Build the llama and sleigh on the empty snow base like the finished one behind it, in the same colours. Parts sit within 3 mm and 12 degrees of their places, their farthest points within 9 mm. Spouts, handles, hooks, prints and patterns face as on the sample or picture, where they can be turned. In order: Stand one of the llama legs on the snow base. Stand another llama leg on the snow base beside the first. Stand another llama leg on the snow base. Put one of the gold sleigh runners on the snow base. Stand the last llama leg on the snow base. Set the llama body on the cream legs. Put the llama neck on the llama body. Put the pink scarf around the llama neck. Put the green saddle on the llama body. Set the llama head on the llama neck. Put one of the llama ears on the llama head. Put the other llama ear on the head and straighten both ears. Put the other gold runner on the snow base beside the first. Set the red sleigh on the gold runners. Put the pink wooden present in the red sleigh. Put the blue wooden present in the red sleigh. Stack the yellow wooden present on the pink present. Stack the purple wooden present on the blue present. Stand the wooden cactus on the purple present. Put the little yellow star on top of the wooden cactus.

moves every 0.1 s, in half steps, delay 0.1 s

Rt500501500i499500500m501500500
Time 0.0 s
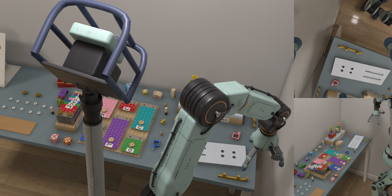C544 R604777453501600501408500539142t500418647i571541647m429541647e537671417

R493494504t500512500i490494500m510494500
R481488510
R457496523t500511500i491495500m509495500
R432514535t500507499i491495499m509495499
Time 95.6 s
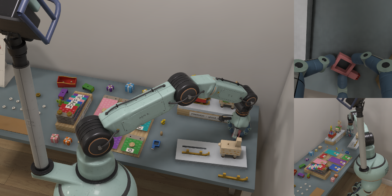C544 R606833529500600500547500588034t500477646i522512646m477512646e532735500

R495442478500560498500
R492438471500572500500i491499497
R493436469500580500500
R493436469500580500500
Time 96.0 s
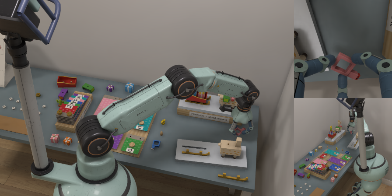C544 R605822524501600500581499559034t500477646i522512646m477512646e530725498

R492436471500582500500
R493436469500582500500
R495440470500582500500
R493448469500582502500i492499497
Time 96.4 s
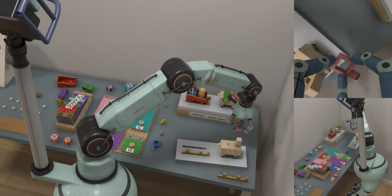C544 R603806517501600500600499494034t500477645i522512646m477512646e525711493

R493456469500582500500
R493472469500580500500m508499497
R493484469500580500500t499500500m509499497
R493494469500582500500
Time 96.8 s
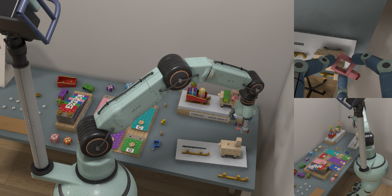C544 R602799510501600500578499437034t500477645i522513646m477512646e523705489

R494498472500582500500
R494498472500582500500
R493498469500578500500
R493504469500576498500
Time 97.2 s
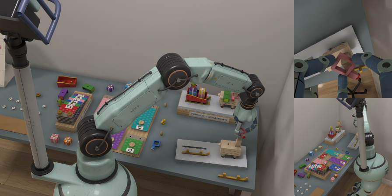C544 R601799505501600500534500406034t500477646i522513646m477513646e522703487

R494508476500568498500
R496510483500550500500m509500498
R497512487500534500500
R499508494500518500500t500502499i493496498m507497498
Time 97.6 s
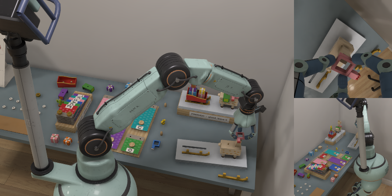C544 R599801499502600500487501401034t500477646i522513646m477513646e521701485

hold
hold
R500502502i493498498
R500504502500502500500
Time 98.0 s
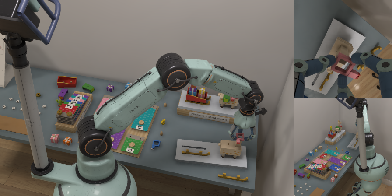C544 R599802499502600500484501401033t500477645i523511646m477512646e521701485

R500508502500504502500
R501510502m507498498
R501510502
R500510500
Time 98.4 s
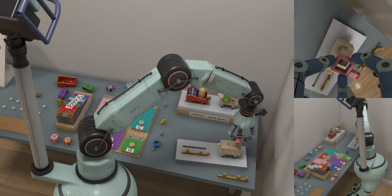C544 R600804500501600500483500402034t500477645i523511646m477512646e522703485

R500510500
R500510500
R500510500
R500510500
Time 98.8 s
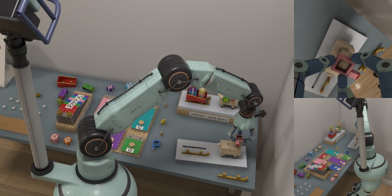C544 R599806500501600500483500402033t500477645i523511646m477512646e523704485

R500510500
R500510500m507499498
R500510500
R500510502
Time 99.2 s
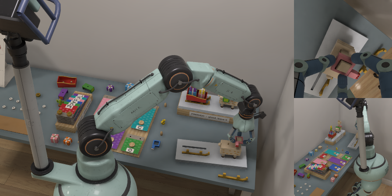C544 R599808500501600500483500402034t500477645i523511646m477512646e523704485

R500510502i492499497
R500510500
R500512500
R500512500
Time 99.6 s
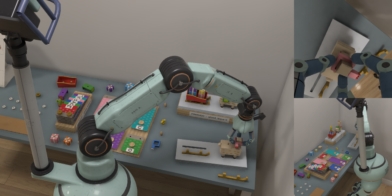C544 R599810500501600500483500402034t500477645i522512646m477513646e524705486

R500510500
R500508500
R500510500
R500510500
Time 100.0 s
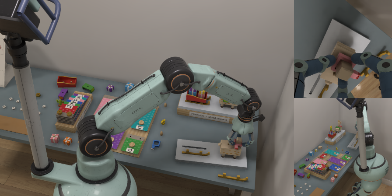C544 R599813500501600500483500402034t500477645i522512646m477513646e525707486

R500510500
R498510500
R498510501
R500508502m508498498
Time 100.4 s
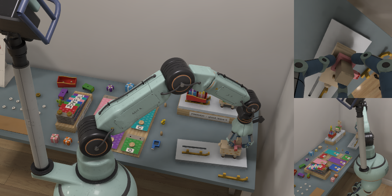C544 R599815500501600500483500402034t500477645i522512646m477513646e525708486

R498506500t500501500
R498506500
R500506500m508498497
R500506500
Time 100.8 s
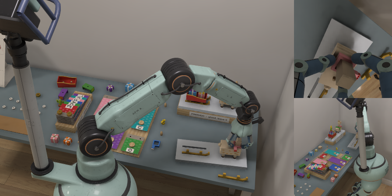C544 R599816500501600500483500402034t500477645i523512646m477513646e526708486

R500500500
Rm507499498
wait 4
Ri494499499m505499499
Rt500501500i498500500m502500500
Rt500499500i501501500m499501500
Rt500496500i503502500m497502500
Rt500494500i504502500m496502500
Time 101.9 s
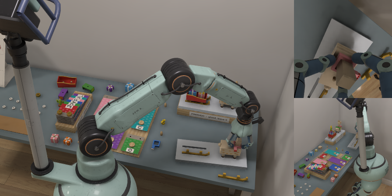C544 R599816500501600500483500402036t500477646i524512646m476513647e526708486

hold
Rt500496500m498501500
hold
Rt500499500
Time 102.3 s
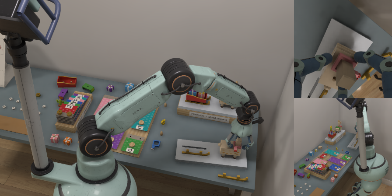C544 R599816500501600500483500402045t500470646i527514647m473515646e526708486

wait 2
R500480500t500493501i506504500m494504500
R495458503t500485501i512508500m488508500
R483436512500498500500
R463426524500494500500
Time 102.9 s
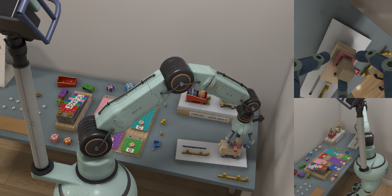C544 R599811500501600500483500402056t500464646i532517647m468518647e524706486

R434446542500488500500t500496500
R410474558500482502500
R400492566500480502500i501501500
R400504566500480502500
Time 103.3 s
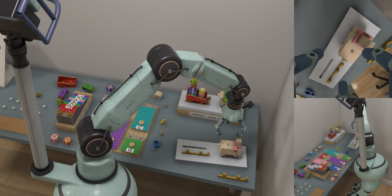C544 R585800509501600500491500400074t500455647i539522647m461522646e512693489

R398508566500480502500
R396508565500480502500
R395508567502480500500
R397510568502480500500
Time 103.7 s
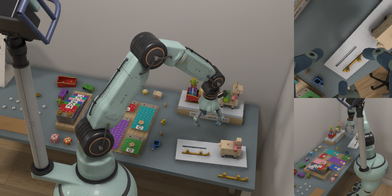C544 R559802525501600500509500400074t500455647i539522647m461523646e496684496

R400510564500480502500
R397510568500480502500
R398510566500480502500
R395512567501480502500
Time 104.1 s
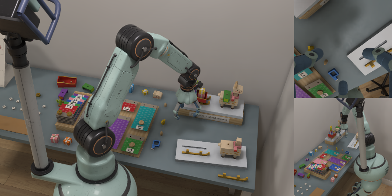C544 R539803537501600500522500402074t500455647i539522647m461523646e487681500

R397512568501480502500
R398512566500480502500
R400514566500480502500
R400514566502480500500
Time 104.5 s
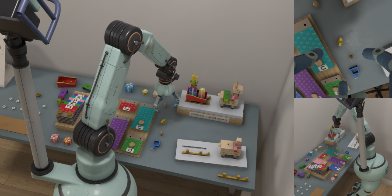C544 R516806552501600499537499407074t500455647i539522647m461523646e478680506

R397514568502480500500
R400514566501480502500
R400516566501480502500
R397516568500480502500
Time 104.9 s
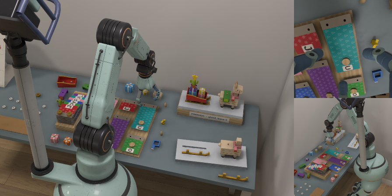C544 R493809566501600500551499414075t500455647i539523647m461523646e470682512

R398516566500480502500
R400518566501480502500
R400518566502480500500
R400518566502480500500
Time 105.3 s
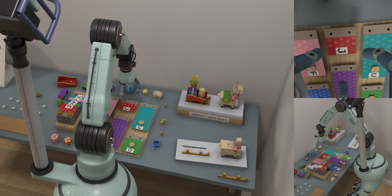C544 R467813582500600499565499424075t500455647i539523647m461523646e459689524

R400518566501480502500
R402520565501482502500
R400520566501482502500
R400520564500480500500
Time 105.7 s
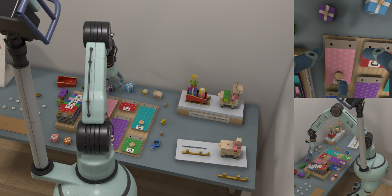C544 R445817596500600500575500434075t500455647i539523647m461523646e449698533

R405520561500480500500
R419522553501484502500
R444524538501490502500
R470524522502494500500
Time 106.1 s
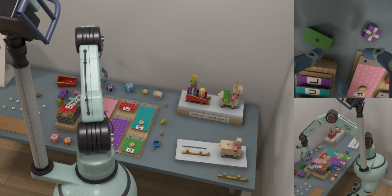C544 R425822608500600499583500445075t500455647i539523647m461523646e440710541

R487516511
hold
R500500500
hold
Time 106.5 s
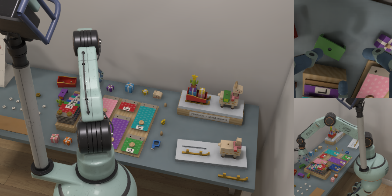C544 R422825610500600500584500446075t500455647i539523647m461523646e439712542

Rt500494500i497498500m503498500
Ri498499501m502499501
Rt500494500
Rt500494500i498499501m502499501
Rt500494500
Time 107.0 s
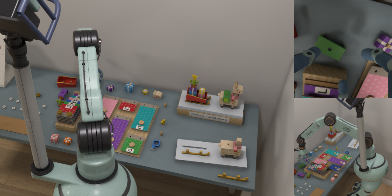C544 R422825610500600500584500446076t500449647i538522647m463522647e439712542

Rt500494500i498499501
Rt500494500i498499501m502499501
Rt500495500
Rt500495500i498499501
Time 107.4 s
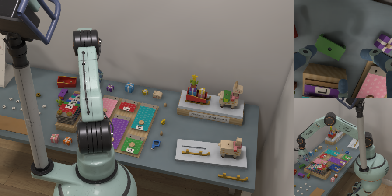C544 R422825610500600500584500446078t500441647i536520648m465521648e439712542

Rt500496500m502499501
Rt500497500i498499501
Rt500497500i498499501
Rt500497500i497499500m502499501
Ri496498499m504497499
Rt500498500i496498500m503498500
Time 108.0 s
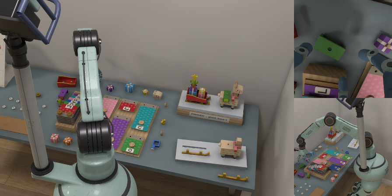C544 R422825610500600500584500446078t500435647i533519650m467519649e439712542

Rt500498500i497498500m503498500
Rt500498500
Rt500498500i497498500m502499500
Rt500498500i497498500m503498500
Rt500498500i497498500
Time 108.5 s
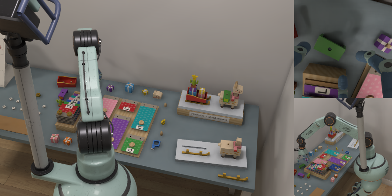C544 R422825610500600500584500446074t500432647i528516649m471517649e439712542

Rt500498500i497498500m503498500
Rt500498500i497498500m503498500
Rt500498500i496498500m503498500
Rt500498500i496498499m503498500
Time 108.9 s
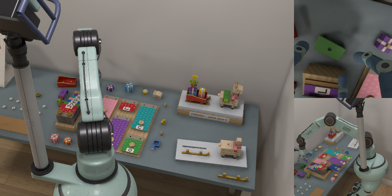C544 R422825610500600500584500446070t500430647i525514649m474515649e439712542

Rt500498500i496498499m503498499
Rt500498500i496498499m504498499
Rt500498500i496498499m504498499
Rt500498500
Rt500498499i497498499m503499499
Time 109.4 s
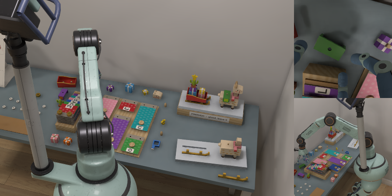C544 R422825610500600500584500446065t500427647i520512648m478512648e439712542

Rt500498500i497498500m503499500
Ri497498500m503499500
Rt500499500i497498499m502498500
Ri497498499m503498499
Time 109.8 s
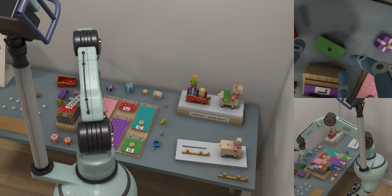C544 R422825610500600500584500446060t500424646i515509647m483510648e439712542

Rm503498499
Rm503498499
Rm503498499
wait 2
R500510500
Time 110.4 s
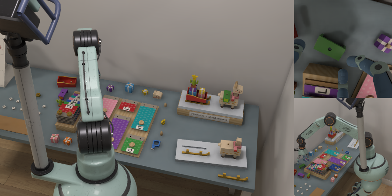C544 R422825610500600500584500446056t500424646i514508647m486508647e439712542

R502524500
R502536500
R500540500
R500534500
